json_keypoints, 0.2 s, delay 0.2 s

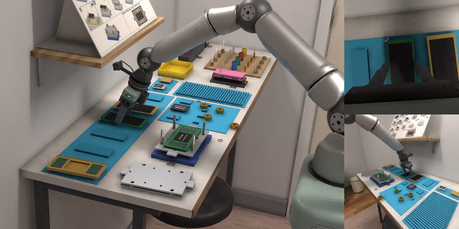R 732 -164 22, 37 0 -93, 0 -100 -1, 67. Camera 67 1387 839, 28 -86 -43, -94 -33 5
{"arm": {"points": [686.8, -164.7, 133.6, 731.7, -120.7, 22.6, 731.6, -207.6, 22.1]}}

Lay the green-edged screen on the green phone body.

{"arm": {"points": [669.6, -164.7, 142.3, 716.4, -125.5, 31.3, 712.8, -206.9, 30.9]}}
